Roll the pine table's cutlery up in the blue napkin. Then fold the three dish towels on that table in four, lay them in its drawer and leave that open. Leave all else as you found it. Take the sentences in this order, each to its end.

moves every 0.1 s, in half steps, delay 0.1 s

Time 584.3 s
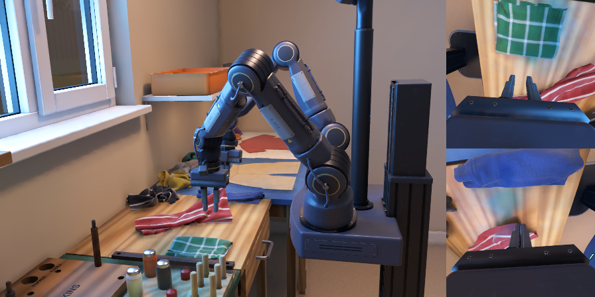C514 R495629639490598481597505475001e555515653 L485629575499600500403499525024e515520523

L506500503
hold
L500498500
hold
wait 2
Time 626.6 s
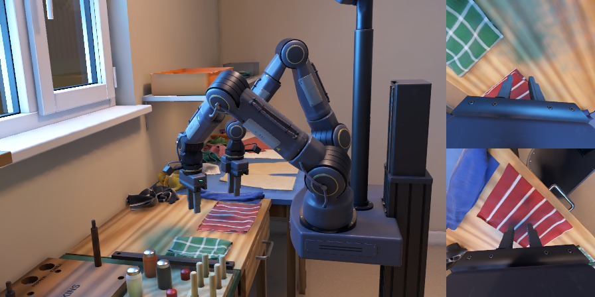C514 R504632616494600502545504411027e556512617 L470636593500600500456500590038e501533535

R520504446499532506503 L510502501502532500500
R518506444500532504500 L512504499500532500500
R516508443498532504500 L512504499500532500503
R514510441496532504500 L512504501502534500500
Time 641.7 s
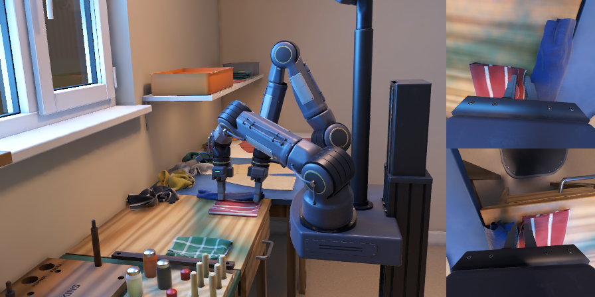C514 R525646643486599493476490404014e555512640 L492646651497599490524510597017e507558585

R500478500506500499500 L502478500504500498500
R500478498506500499500 L500478496506498499500
R502478498504500498500 L498476496506496499500
R502480498504500498500 L500478496504496498500
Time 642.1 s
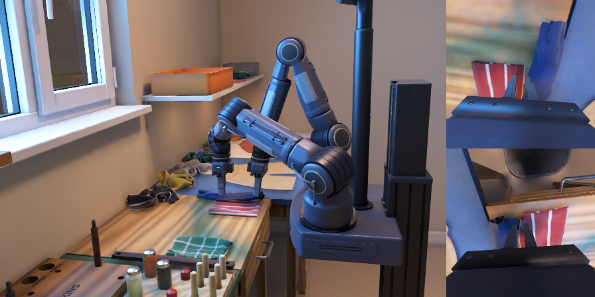C514 R525641644487599497475493403014e559509633 L492642651498600494523506597017e507555583

R502484498504500498500 L500480498504496500500
R502488498504500498500 L500486498
hold
hold
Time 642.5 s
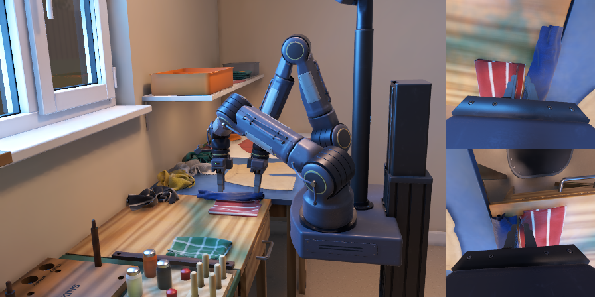C514 R525638644488599499476496403014e561509628 L491638651498600496521504598017e506553581

L502498498502500500500
hold
hold
R498500496502500502500 L505500494500500496500
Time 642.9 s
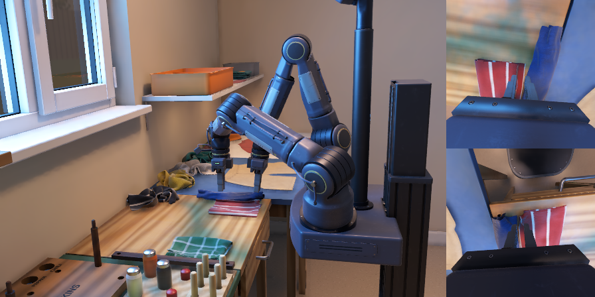C514 R525638644488599499475496403014e561509628 L492638651498600497521504598017e506553581

R499502492502500502497 L507502489499502492496
R497504488504500502500 L510504483499502490500
R498504486504500504500 L514504479501502488494
R498506484504500504500 L516506480502502486500
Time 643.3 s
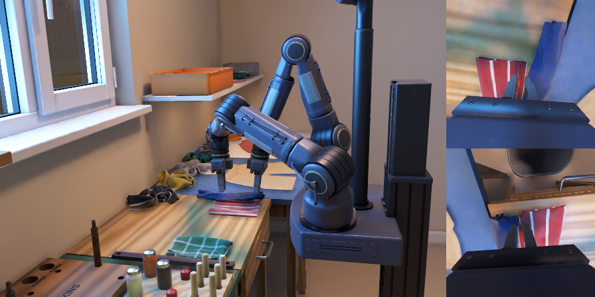C514 R524639642486599502475498403011e560509626 L494639648506600497522502597014e504553578

R498508486504500504500 L516508480499504488495
R496510485504500502500 L518510482499504490500
R497510488502500502500 L518510482499502490500
R498512486502500504500 L516512482499500490500
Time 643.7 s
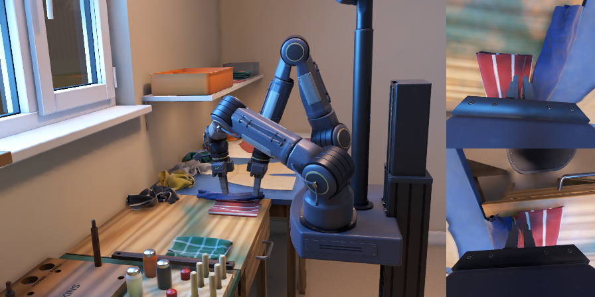C514 R523641639484599504475500403011e557510625 L497641645513599496525501597009e501554575

R497512488502500504497 L516512482499500492500e485512486
R497514488 L514514483499500494500
R497516490 L514516485499500494503
R499518494500500502500 L513518489498500496503
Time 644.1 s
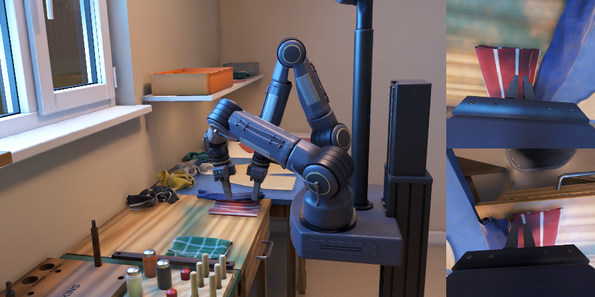C514 R522645637482598505475500403005e553512626 L500645641520598495525500597009e499557573

R500518498 L511520493500500498503
R504518504 L510518503500500500496
R505514513 L509514511
R506508519 L508508519
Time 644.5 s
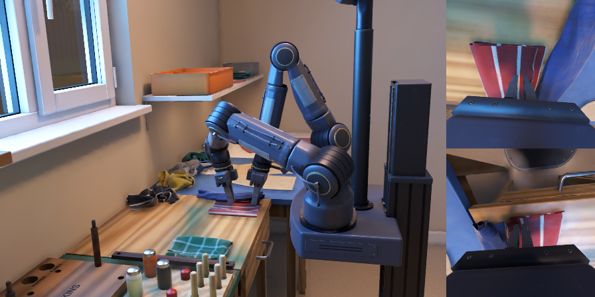C514 R522649637481598505475500403005e548515632 L502649641520598495525500597008e499559574

R508502519 L508502523
R508500521 L507500525
R506498521 L508498523
R504490515500500498497 L504490515502500502500
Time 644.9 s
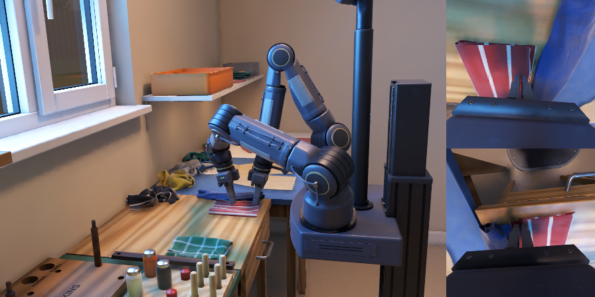C514 R523649642481598504475499403005e549515638 L503650647520598494525500597004e501561579

R503482506 L503480508502500504500
R502476500500500498500 L500474504501500506500
R502474500500500496507 L496474502501500506500
R502474498 L494474499501498506500
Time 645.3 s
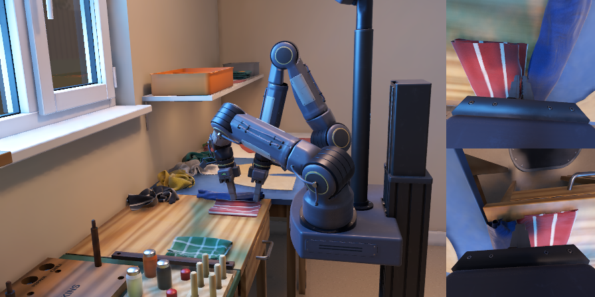C514 R524646644483598504475500403000e554512632 L503646649517598495525500597004e502558579

R502474498498500498500 L494474499501498506500
R502476498498502496500 L492474499501498506500
R502478498 L490478497501496506500
R502480498500500498500e515494473 L490482495501496506500
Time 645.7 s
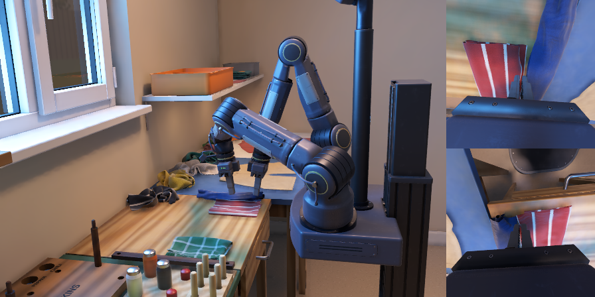C514 R524640644485599503475500403004e559509627 L501640649513599496523501597004e503554578

R502486498e510496483 L494486497
R502494498 L498492498
hold
hold
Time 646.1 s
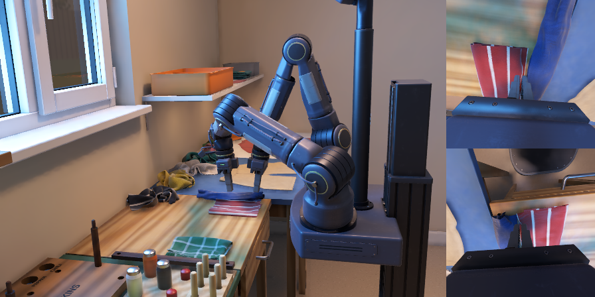C514 R524638644486599503475500403004e561509625 L500638649511599497522501598004e504553577

hold
B504500500
B516500500
B528500500
